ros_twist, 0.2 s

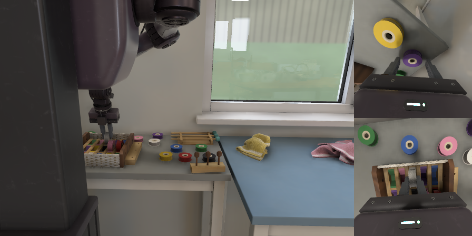R 515 63 60, 27 0 -96, -1 -100 0, 18. L 647 299 24, 17 -30 -94, 87 49 0, 68. Camera -468 -228 411, 96 0 -27, 0 -100 1

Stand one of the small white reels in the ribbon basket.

right_twist: {linear: {x: -0.001, y: -0.001, z: -0.040}, angular: {x: -0.02, y: 0.02, z: 0.00}}
right_gripper: {position: 0.000}
left_twist: {linear: {x: 0.001, y: 0.000, z: -0.030}, angular: {x: 0.00, y: 0.00, z: 0.00}}
left_gripper: {position: 0.068}
